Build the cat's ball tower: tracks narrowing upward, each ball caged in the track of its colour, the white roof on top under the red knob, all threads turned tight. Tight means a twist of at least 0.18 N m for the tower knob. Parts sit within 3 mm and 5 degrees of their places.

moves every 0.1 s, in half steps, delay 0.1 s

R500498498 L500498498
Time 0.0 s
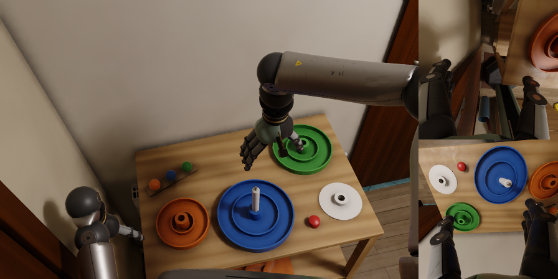C553 R523715399501600499402501478126t500425645i523574647m500574647r477574647e578618356 L411751355499600499598501522126t500576645i523426647m500426647r477426647e436724273

B501497500
B504488500
B509477500
B513465501
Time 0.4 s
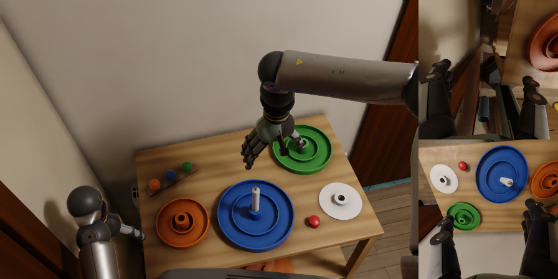C553 R524714400501600500402501478126t500425645i523574647m500574647r477574647e580618357 L412751356500600500598500522126t500576645i523426647m500426647r477426647e438724274

R515504504 B516456500
B519448500
B521443500
B522440501
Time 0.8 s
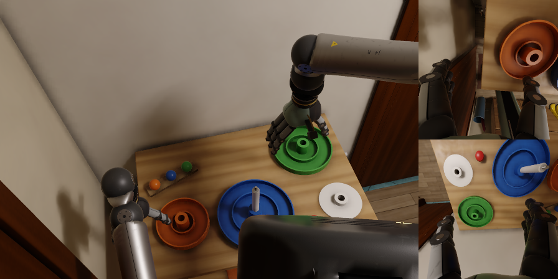C553 R544715413501600499402501478126t500425645i523574647m500574647r477574647e596618368 L432751369499600499598501522126t500576645i523426647m500426647r477426647e454724285

B522441501
B522443501
B520447501
B517453500
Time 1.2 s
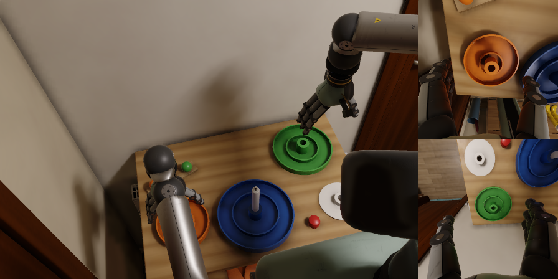C553 R566715427501600499402500478126t500425645i523574647m500574647r477574647e619618383 L455751383499600499598501522126t500576645i523426647m500426647r477426647e477724300

B514462500
B511472500
B506483500
hold
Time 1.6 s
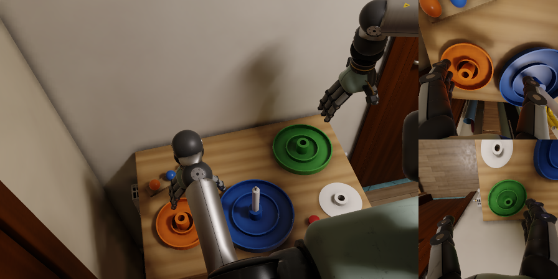C553 R581715437500600499402500478126t500425645i523574647m500574647r477574647e634618393 L469751392499600499598501522126t500576645i523426647m500426647r477426647e492724310

hold
hold
hold
hold
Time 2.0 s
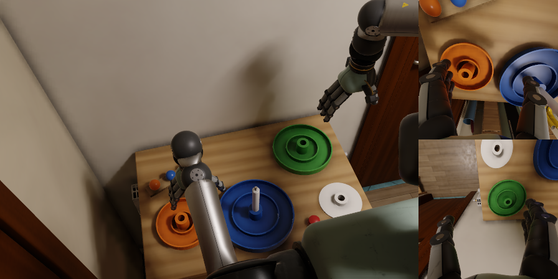C553 R579714436501600500402501478126t500425645i523574647m500574647r477574647e635618394 L468751392500600499597501522126t500576645i523426647m500426647r477426647e494724310

hold
hold
hold
hold
